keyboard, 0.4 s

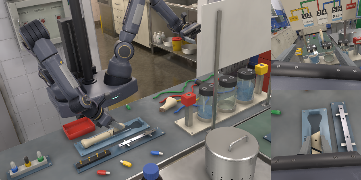R -144 691 982, 56 76 33, 51 0 -86, 27. L 314 442 1376, 48 8 -88, -86 27 -44, 110. Base. Camera 741, -4 47 88, 100 9 0

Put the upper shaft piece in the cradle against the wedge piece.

R> a2 f10 s2 x27
